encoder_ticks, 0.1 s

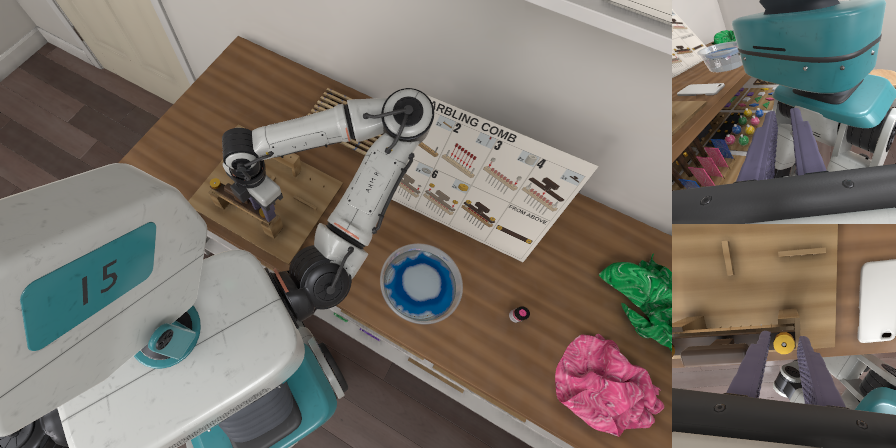R joints 133 58 -123 135 -71 79 143, 312 -228 127, 0 0 -100, -96 -27 0, 34. L joints 78 57 -106 105 -25 79 69, 234 114 94, -70 -67 -25, -69 72 1, 17. Torso joints 297. Base. Camera -125 -171 993, 34 -20 -92, -51 -86 0
3566,2710,650,3584,1245,2949,3670,34,2940,2699,844,3246,1761,2952,2838,17,297,0,0,2048

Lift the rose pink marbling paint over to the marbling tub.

3586,2711,670,3572,1279,2975,3661,34,2940,2698,844,3246,1761,2952,2838,17,297,0,0,2048
